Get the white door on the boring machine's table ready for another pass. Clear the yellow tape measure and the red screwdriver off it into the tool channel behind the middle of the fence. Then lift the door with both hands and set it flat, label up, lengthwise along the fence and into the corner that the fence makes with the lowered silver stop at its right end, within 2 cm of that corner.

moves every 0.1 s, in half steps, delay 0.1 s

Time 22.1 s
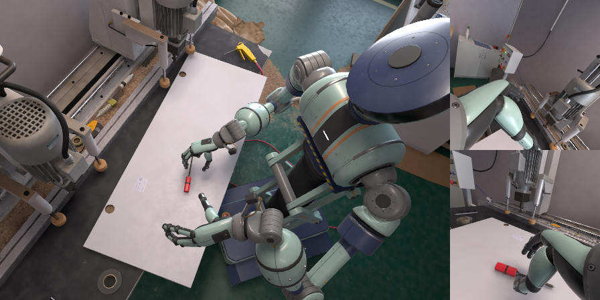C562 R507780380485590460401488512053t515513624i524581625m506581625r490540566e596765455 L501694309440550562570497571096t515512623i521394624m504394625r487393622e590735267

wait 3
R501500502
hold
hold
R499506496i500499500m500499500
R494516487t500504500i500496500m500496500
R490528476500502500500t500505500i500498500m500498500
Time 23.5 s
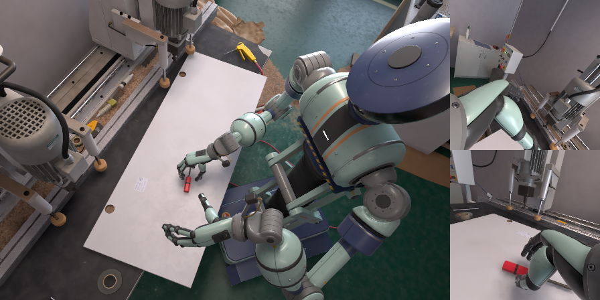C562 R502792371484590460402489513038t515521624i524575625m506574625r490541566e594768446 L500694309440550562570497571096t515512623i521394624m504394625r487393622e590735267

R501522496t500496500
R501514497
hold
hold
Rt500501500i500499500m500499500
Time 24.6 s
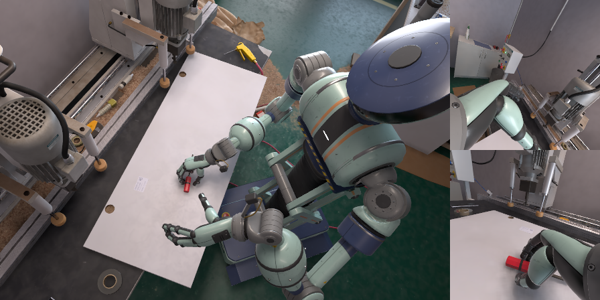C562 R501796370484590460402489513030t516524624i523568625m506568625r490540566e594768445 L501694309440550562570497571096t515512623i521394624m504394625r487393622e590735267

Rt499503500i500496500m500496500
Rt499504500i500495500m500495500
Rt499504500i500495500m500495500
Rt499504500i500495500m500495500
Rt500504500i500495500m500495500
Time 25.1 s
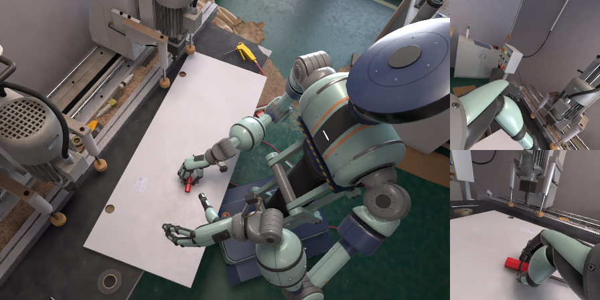C562 R501796370484590460402489513019t515528624i524562626m506562625r490540566e595768445 L501694309440550562570497571096t515512623i521394624m504394625r487393622e590735267

Rt500504499i500498499m500499499
Rt501513496i499495498m500496497r500501498
Rt502521493i498492496m499492495r500500497
Rt501517495i498492497m499492497r500500497
Rt501513497i499493498m500494498r500500497
Rm500494498r500500497
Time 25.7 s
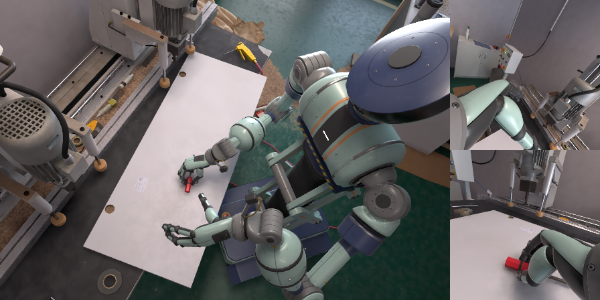C562 R501796370484590460402489513017t515530624i523561625m506561625r490540563e595768445 L501694309440550562570497571096t515512623i521394624m504394625r487393622e590735267

Rt501513496r500500497
R501492502r500501497
R496482508e472500499
R486470522501504502500r500501497e466498505
R475462538501506502500
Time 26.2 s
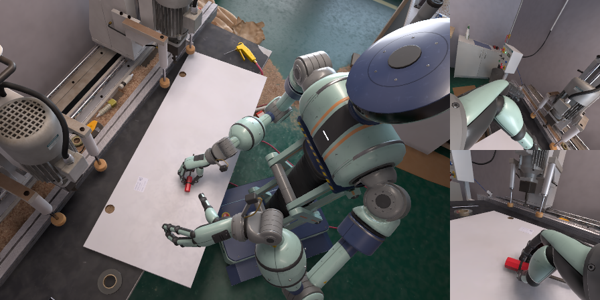C562 R501794371484590460402488514017t515530624i524561625m506561625r490541558e593768446 L501694309440550562570497571096t515512623i521394624m504394625r487393622e589735267

R460462558501508502500t501514496r500501498
R447468575501512502500t501516495i499492497m500492497
R439472583501514504500t501518494i499491497r500502499
R438474586501516504500t502519494i498490497m499491496
R437480589501518504500e453484522
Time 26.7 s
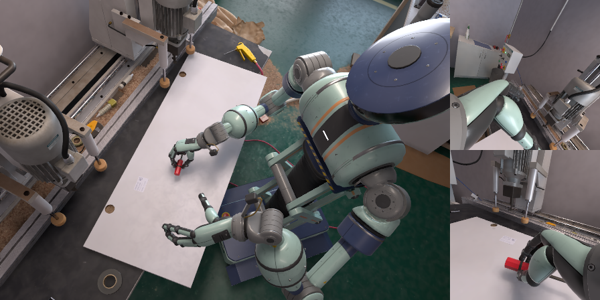C562 R489786387479590462403486522016t515530624i524561625m507561625r490543556e588766453 L500694309440550562570497571096t515512623i521394624m504394625r487393622e589735267

R437486589503518503500
R436492591503518503500
R435496589501518504500
R436498591501518504500
R435498589501518504500
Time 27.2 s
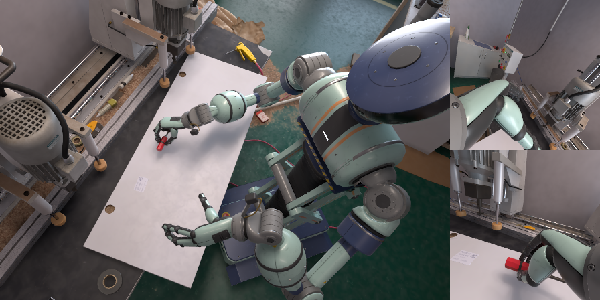C562 R470783412470590468409483538016t515530624i523561625m506561625r490544555e579761460 L500694309440550562570497571096t515512623i521394624m504394625r487393622e589735267

R436498591501518504500e449482506
R437500589501518504500e447480505
R435498589504518505500
R435498589504518505500
R436498591503518503500
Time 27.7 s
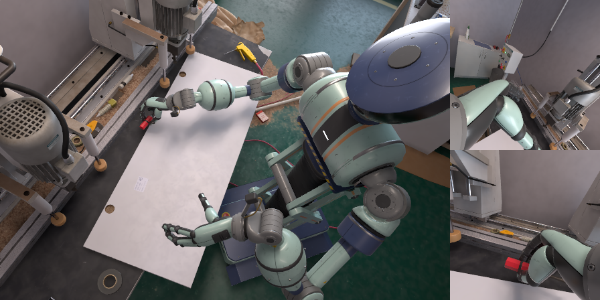C562 R454784434463589474416480551016t515530624i523561625m506561625r490544555e572758464 L500694309440550562570497571096t515512623i521394624m504394625r487393622e589735267

R437498590501518504500
R437498589501518504500
R438500586501516504500
R442506580501512504500
R451514573503508503500e432462487
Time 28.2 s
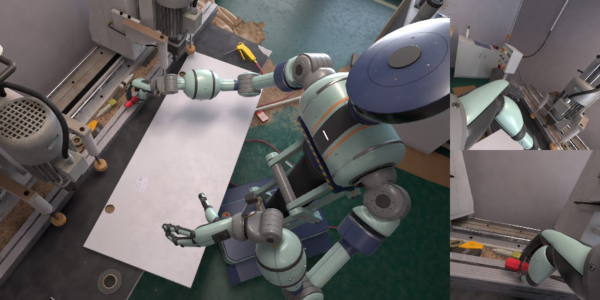C562 R436784458458589481425477563016t515530624i523561625m506561625r490544555e560752463 L501694309440550562570497571096t515512623i521394624m504394625r487393622e590735267

R458518565503506501500e434460486
R464518556
R475516540
R485508526
R496504512
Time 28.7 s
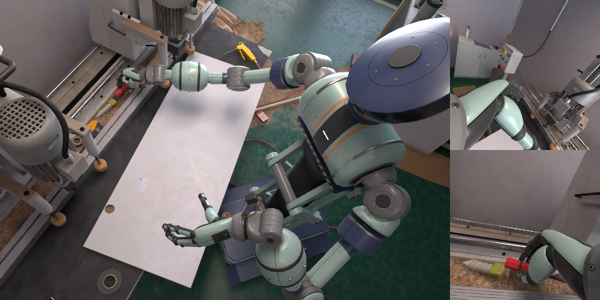C562 R424789474456588484428476566016t515530624i523561625m506561625r490544555e547743463 L500694309440550562570497571096t515512623i521394624m504394625r487393622e590735267

hold
hold
hold
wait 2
R506496500
R508496499
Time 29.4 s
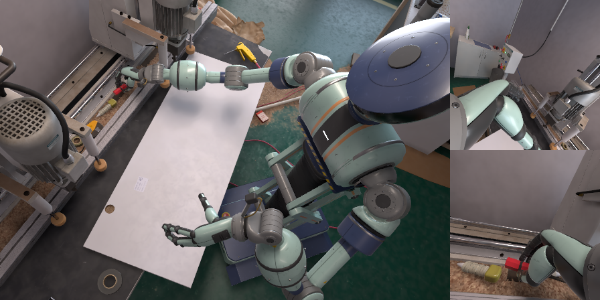C562 R423790475456588484428476566016t515530624i523561625m506561625r490544555e547743463 L500694309440550562570497571096t515512623i521394624m504394625r487393622e590735267

hold
Rt501519494m500492497
hold
hold
R503502501
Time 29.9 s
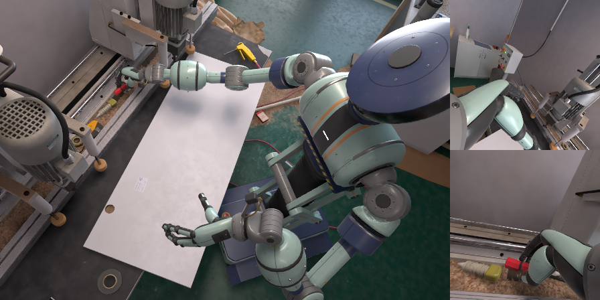C562 R423789475456588484428476566016t515530624i523561625m506561625r490544555e547743463 L500694309440550562570497571096t515512623i521394624m504394625r487393622e590735267

R503510501
R503520501
R503528501
R503530501
R506530500
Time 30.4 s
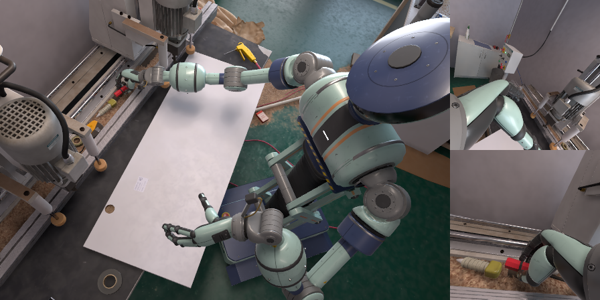C562 R422795475456588484428476566016t515530624i523561625m506561625r490544555e545743460 L500694309440550562570497571096t515512623i521394624m504394625r487393622e590735267

R506522500
R507514502
R509512501500500500500
R511510501
hold
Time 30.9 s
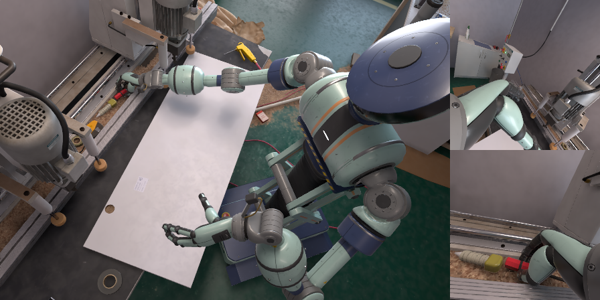C562 R422799475456588483428476565016t515531624i523562626m506562625r490544555e542742458 L501694309440550562570497571096t515512623i521394624m504394625r487393622e590735267

hold
R506496500
hold
hold
hold
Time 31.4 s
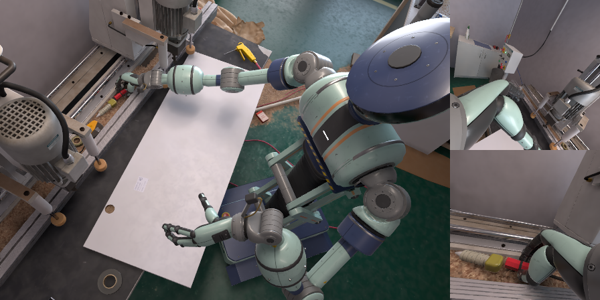C562 R422799475457589483428477565016t515531624i523562626m506562625r490544555e542742458 L500694309440550562570497571096t515512623i521394624m504394625r487393622e590735267

hold
R508494499
R508494499500500500500
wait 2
Rt501514496i499491497m500492497
Rt500505499i500497499m500497499
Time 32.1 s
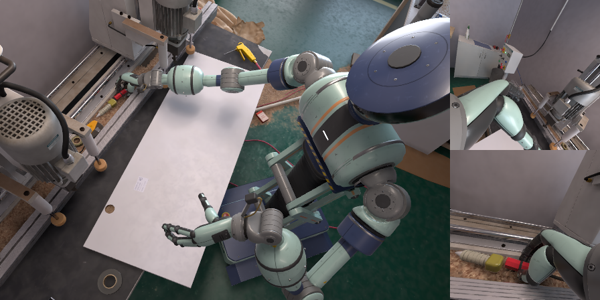C562 R422799475457589484428477565016t515531624i523562626m506562625r490544555e542742458 L500694309440550562570497571096t515512623i521394624m504394625r487393622e590735267

Rt500499500i500501500m500501500
hold
Ri500501500m500501500
Rt500499500i500501500
Rt500497500i500502500m500502500
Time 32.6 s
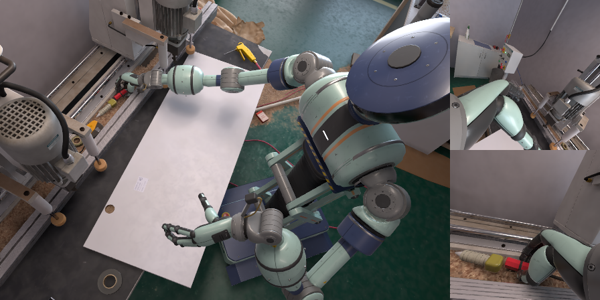C562 R422799475457589483428477565019t515530624i523564626m506564626r490544555e542742458 L500694309440550562570497571096t515512623i521394624m504394625r487393622e590735267

Rt500492499i499507499m500507499r500499502
Rt500490500i500506500m500508499r500497506
R508498499t499489500i500504500m500505500r500497506
R510500499t499489501m500501500r500498506
R514498497t499489501m500499500r500500505
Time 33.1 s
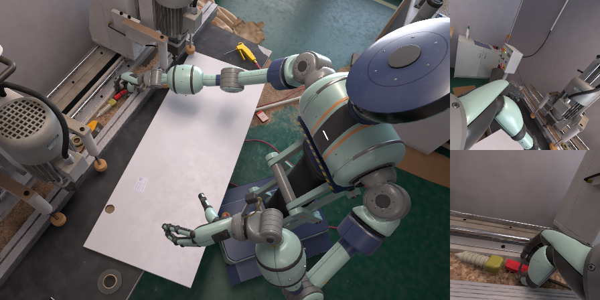C562 R421799476457589483428477565030t516526623i523570626m506572625r490541561e542741458 L500694309440550562570497571096t515512623i521394624m504394625r487393622e590735267

R516494499r500500504
R519476500t498490501
R519452500t497490500
R520428504t497491500
R519416506
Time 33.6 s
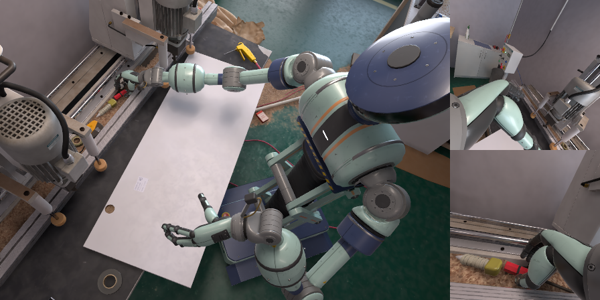C562 R423794475457589484428477565036t515520625i523570626m506571625r490540566e545743461 L500694309440550562570497571096t515512623i521394624m504394625r487393622e590735267

R517426507t500505500
R512450504t501508500
R509474501
Rt501504500
hold
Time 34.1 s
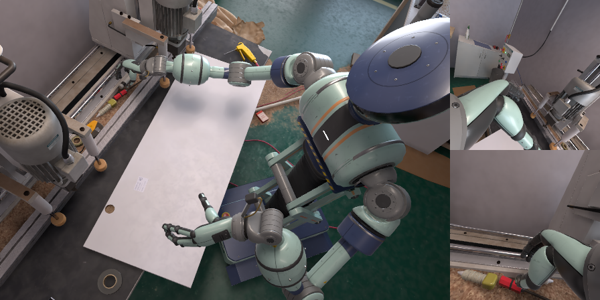C562 R426779476456588484428476565034t515522624i523570626m506571625r490540566e550743468 L500694309440550562570497571096t515512623i521394624m504394625r487393622e590735267

Rt500501500
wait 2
Ri500501500
Rt500493501i500509502m500504501r500499504
Rt500481502i499519502m499516502r500499521
Rt500471500i498528500m498525502r498523548
Rt500473497i498525497m498526500r497558550
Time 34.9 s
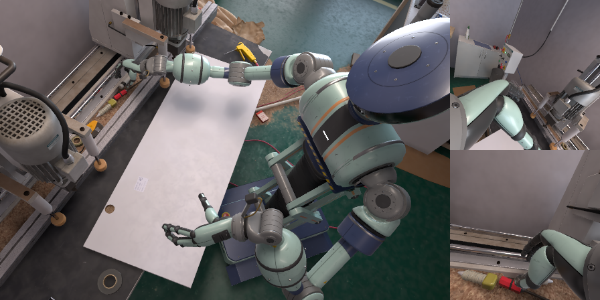C562 R426779476456588484428476565049t515515626i523580628m506577626r490538573e550743468 L501694309440550562570497571096t515512623i521394624m504394625r487393622e590735267

Rm499520498r498560531
Rt500492498r500541507
Ri500502499r500518498
Rr500508498
R506498500501500502500t500507502i500495501m500499500r500501499 L503498501498500501500t500498501i500502501m500502500r500502500
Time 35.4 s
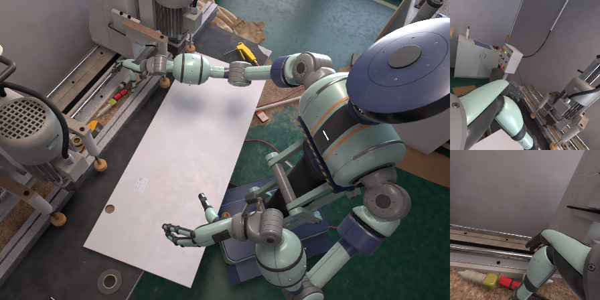C562 R426779476456588484428476565096t515488623i521605624m504606626r488603623e550743468 L501694309440550562570497571096t515512623i521394624m504394625r487393622e590735267

R513498496509496501500t500511502i500491502m500495500r500495500 L503502503492502501500t500495501i500505501m500506500r500506500
R524502490518492498500t500513501i500489501m500491500r500491500 L504508505482506502500t500492501i500508501m500509500r500509500
R540504482531486498500t500511500i500489500m500490500r500490500 L503514509467512503500t500490500i500509500m500510500r500510500
R553504476541480497500t500509500i500490500m500489500r500490500 L504520511455516504500t500490500i500510500m500510500r500510500
R562506471549478496500t500509500i500490500m500489500r500490500 L504526511447518505500t500490500i500510500m500510500r500510500
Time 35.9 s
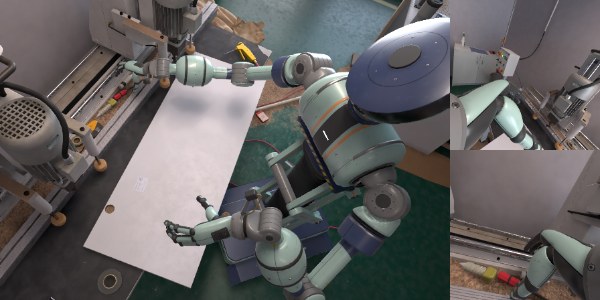C562 R430779475457590493424469557078t515502625i521593626m504597626r487597622e555745470 L500697310442557558573507567085t515503624i521403625m504403625r488403622e590734265

R566506470553476495500t500510500i500490500m500489500r500489500e533510516 L504530511445520506500t500490500i500510500m500511500r500510500
R570508468553476495500t500504500i500496500m500490500r500490500e532506519 L505530509444520504500t500494500i500505500m500505500r500505500
R570506470552476493500t500503500i500496500m500495500r500496500 L504532507444520504500t500495500i500504500m500505500r500505500
R572506470552476493500t500498500i500499500m500499500r500497500 L504534507444522504500t500494500i500503500m500502500
R574506469552476493500t500505499i500496499m500499499 L506538504444522504500t501482498i500511499m500506499
